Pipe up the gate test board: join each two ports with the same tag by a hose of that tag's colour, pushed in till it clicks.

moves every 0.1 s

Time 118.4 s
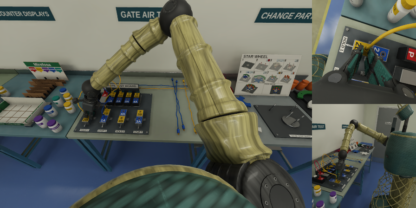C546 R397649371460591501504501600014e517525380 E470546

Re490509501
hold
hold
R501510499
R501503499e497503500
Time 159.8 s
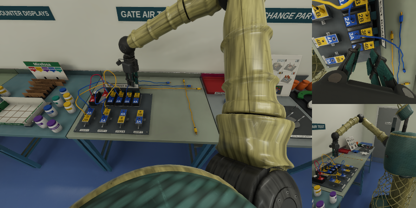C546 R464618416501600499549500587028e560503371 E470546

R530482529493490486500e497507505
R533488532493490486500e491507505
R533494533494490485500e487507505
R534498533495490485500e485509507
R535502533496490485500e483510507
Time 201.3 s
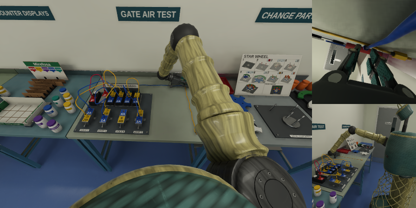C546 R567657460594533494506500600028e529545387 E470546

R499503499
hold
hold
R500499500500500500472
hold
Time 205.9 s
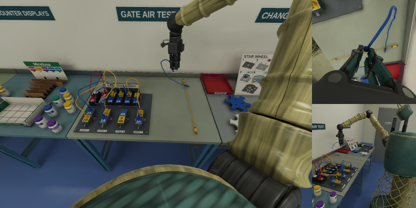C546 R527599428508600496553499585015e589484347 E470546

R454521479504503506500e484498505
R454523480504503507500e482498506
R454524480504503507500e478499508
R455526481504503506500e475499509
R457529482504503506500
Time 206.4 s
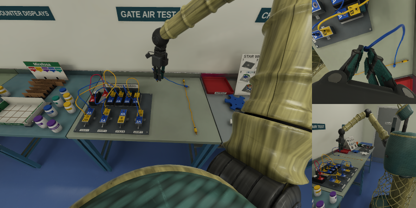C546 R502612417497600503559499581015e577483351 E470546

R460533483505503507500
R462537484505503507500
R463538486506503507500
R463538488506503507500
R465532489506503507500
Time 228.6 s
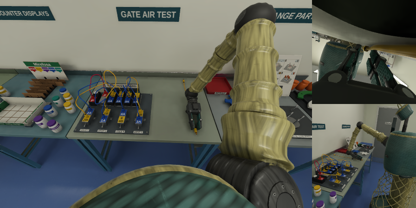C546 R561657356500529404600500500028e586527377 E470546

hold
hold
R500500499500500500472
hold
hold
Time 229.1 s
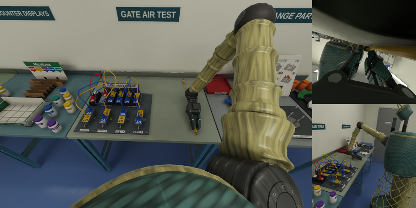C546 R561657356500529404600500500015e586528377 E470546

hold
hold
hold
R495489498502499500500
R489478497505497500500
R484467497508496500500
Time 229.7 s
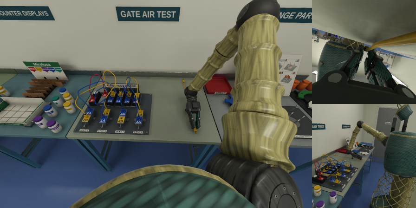C546 R559653355501532405600500502015e584522374 E470546

R479460498509495500500e493455479
R475456501511494500500e491452475
R473455504511494501500e488451473
R471456508511494501500e486454473
R469458512512493501500e485459474
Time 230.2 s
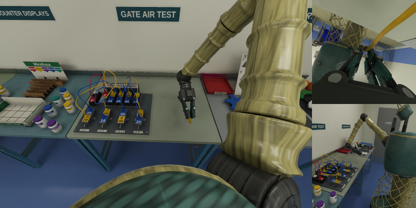C546 R547632356510549414599500511015e579495361 E470546

R467461517512493502500
R466464521512493503500
R465469525513493503500
R464474530514493503500e481481485
R463479533514492504500e482487490
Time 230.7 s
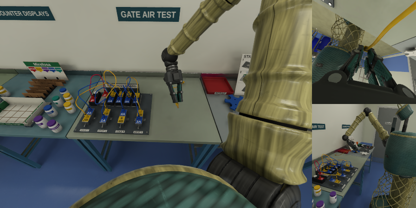C546 R527611370519571433596499527015e569479349 E470546

R463484535514492504500e480491494
R464489538514492505500
R464494541514492506500
R464500542515492506500
R465506542515492507500e482504507
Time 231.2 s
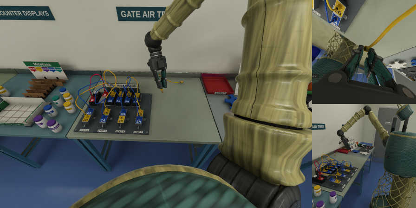C546 R507606391520588457591499541015e556476349 E470546

R466512540515491508500e486507510
R469518539516491508500e486509511
R471524535516491509500e488510511
R472528530515491509500e489511511
R475532524515491510500
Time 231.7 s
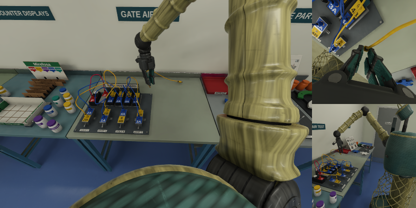C546 R489616411512598485583499556015e548482355 E470546

R477534520515491511500
R478535514514491511500
R479535510514491511500
R478531507513491511500
R478525504512492511500
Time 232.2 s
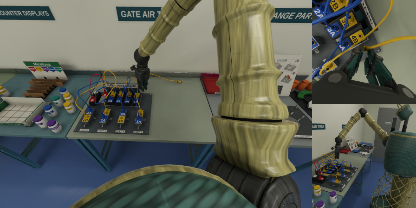C546 R478633419494599509573498568015e541487359 E470546

R481517502510493510500
R485509501507495508500
R492503500
R498502499501499501500
hold
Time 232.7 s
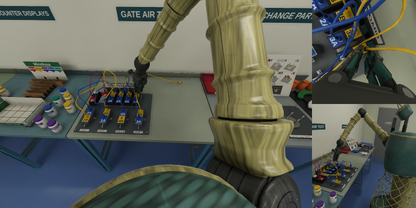C546 R469639420480596520567498574015e537488360 E470546

hold
hold
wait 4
R499504499501500501500
R499509498
R499509499501500501500
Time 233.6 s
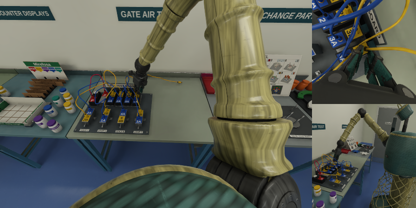C546 R469640419479596521567498574015e535488360 E470546

R499507500
R500506500
R500507500
R500508500
R500509500
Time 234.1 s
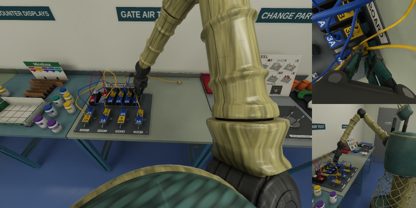C546 R469644419478595522567499574015e533490362 E470546

hold
hold
hold
R500510500
R500515500
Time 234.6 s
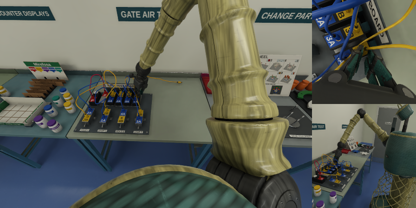C546 R469645420477595522567499574015e532490362 E470546

R500519500
R500520500
R500519500
hold
hold
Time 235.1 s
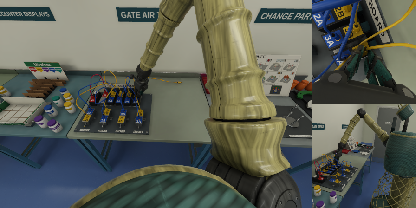C546 R469646420476594524567498574015e530491363 E470546

R500510500
R500503500e508504504
R500499500e508503503
R500498500e505501502
R500497500e502500501
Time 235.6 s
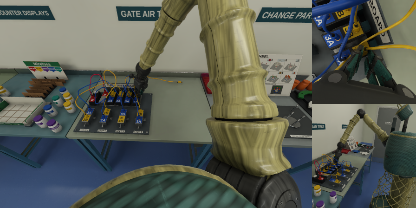C546 R470646419478595521567499574015e533491362 E470546

Re500499500
hold
hold
R500498500500501500513
R500499500
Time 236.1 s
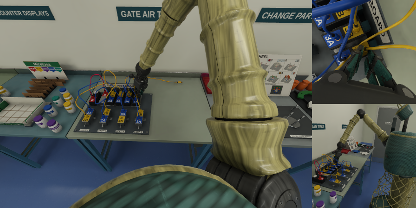C546 R470646419479595521567499574016e533491362 E470546

R500500499501500500500
R500501499
R499497499
R500492500500500499500
R500484501498498497500
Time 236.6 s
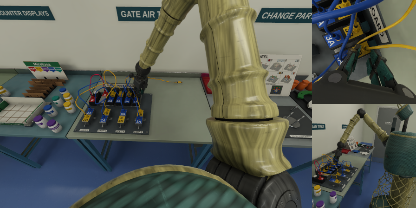C546 R470644419479595522567498574028e533490361 E470546

R501476502496496495500
R506466505493494493500e540501503
R510459508491493490500e540503504
R518458514491492488500
R524462519490491487500
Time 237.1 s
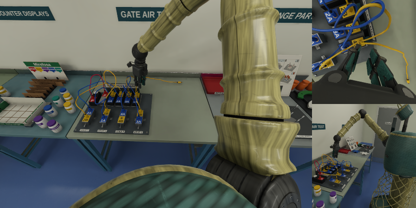C546 R474626423493599508558498582028e550490362 E470546

R529469522490490486500
R535477525491490486500
R539485527492491485500
R541490528493491484500e492512509
R542496528493490484500
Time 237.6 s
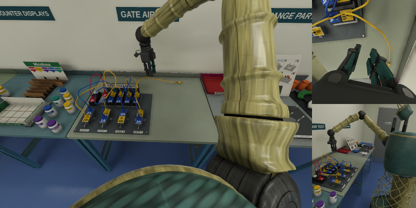C546 R494613437519598492542499591028e552494365 E470546

R543502529494490484500
R543506530495491484500
R543510529495491483500e483520514
R543514528496490483500e482523515
R542518528496490483500e480524514
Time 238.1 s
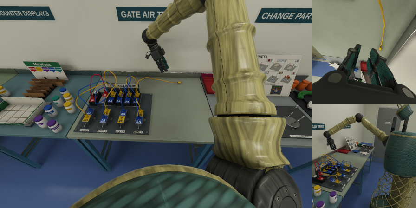C546 R517617453548587488524500597028e544504372 E470546

R541521527497490483500e479526514
R539524526498490483500e479528514
R537527524499490483500e478530514
R535530522499490483500e477531513
R530534519500490482500e476535513
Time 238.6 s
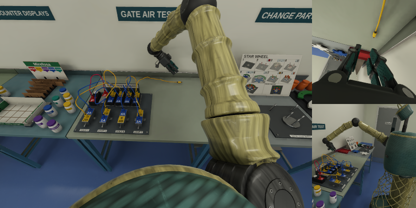C546 R538630467573568495507500600028e534520380 E470546

R526536517500490483500
R520536513501490484500
R513534508501491486500
R506527504501493489500
R502519501501495492500
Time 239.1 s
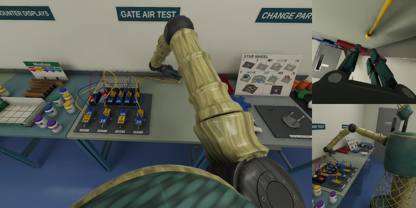C546 R548648473589546507492501600028e521539385 E470546

R500510500501497496500
hold
hold
hold
hold
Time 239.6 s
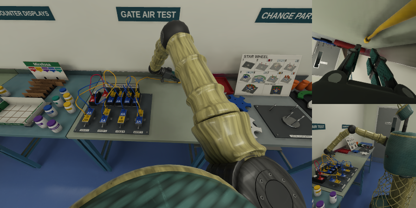C546 R548651473590542510489500599028e519541385 E470546

R500506498
R501511496
R501512497
R500510499e502508502
R500507499
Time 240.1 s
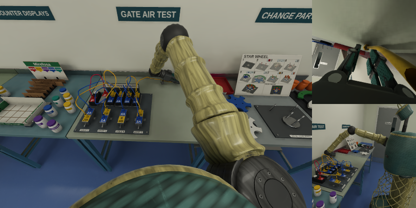C546 R548656472590542510489500599028e519544386 E470546

R500503499
hold
R499499500500500500472
hold
hold
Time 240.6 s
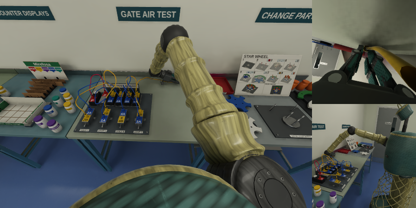C546 R548657473590542510489500599015e519545386 E470546

hold
hold
hold
R500498499
R500489499500501502500
R499477498500501504500
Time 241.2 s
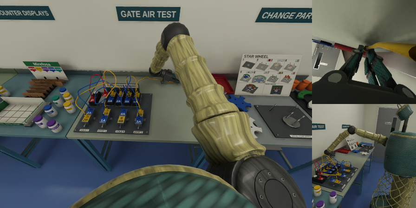C546 R549654472589544509490500599014e519543385 E470546

R496465494500501507500
R493457490499501509500e521453489
R488453486499501510500e523450486
R484455481499501510500e521451483
R479457477499502510500e518454481
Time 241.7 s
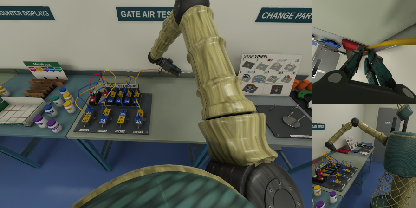C546 R542631465580559508491499600014e529518378 E470546

R475460474498502510500e517457480
R473464471498501510500e517460480
R471466469499502510500e517463479
R470469467499502510500
R468472466498501510500
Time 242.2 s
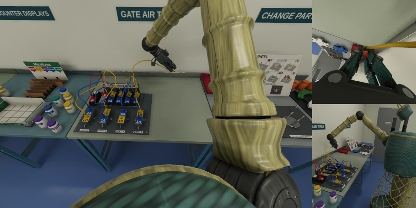C546 R527612449568573505493499600014e538496367 E470546

R467474465498501510500e514473480
R467476465499502510500e515476481
R466478464499502510500e514478481
R465479463499502510500e513480482
R464480463499501510500
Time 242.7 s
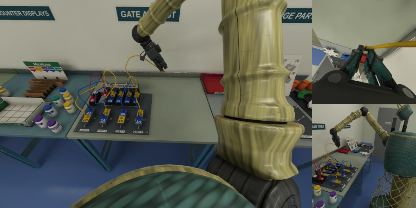C546 R509600429553585504495499600014e545483356 E470546

R464482463498501511500
R465483462498501511500
R465484463499502510500e512487485
R464485462499502511500e512489487
R463486461499501511500e511489487
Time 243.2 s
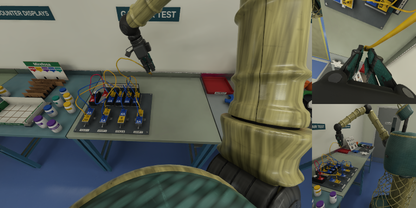C546 R492591411538593502497499600014e550474346 E470546

R463487461499501511500e510490488
R463488461499501512500e510492489
R463491462499501513500e510493490
R464493461499501513500e509495492
R463499460498502514500e508497496
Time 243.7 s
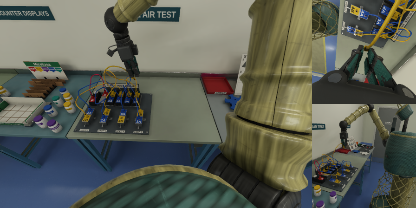C546 R472586390517599501498499600014e555469340 E470546

R463507462499502515500e506500499
R467520466499501515500e504504505
R472533470499501515500e501508510
R479543478499501514500e498512515
R485548485500501513500e495515518
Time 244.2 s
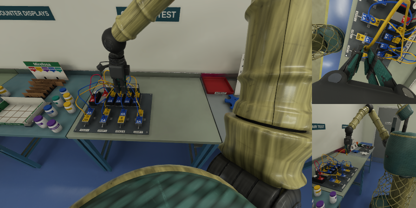C546 R455601372489599500501500600014e554471342 E470546

R491552490500501513500
R494553493500501512500
R496554496500501511500
R498553498500501509500
R499547499500501508500
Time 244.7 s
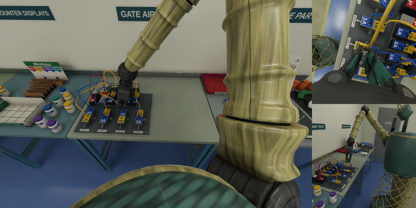C546 R453629369470595500503501600014e545479352 E470546

R500539499501501507500
R501529499501501505500
R500519500500500503500
R500510500
hold
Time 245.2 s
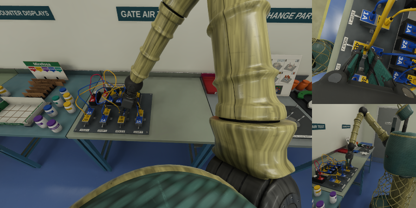C546 R453641369463593501504501600014e536484356 E470546

hold
hold
hold
hold
hold
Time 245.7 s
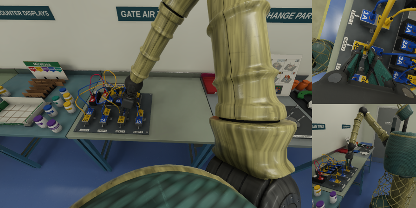C546 R453641369463593501504501600014e536484357 E470546

hold
hold
R499504497500500501500
R499508496
R500508497
R499506499
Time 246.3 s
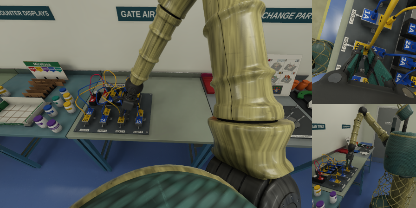C546 R453643368462593501504501600014e532485357 E470546

R500506499
R500506500
R500507500
R500509500
R500508500
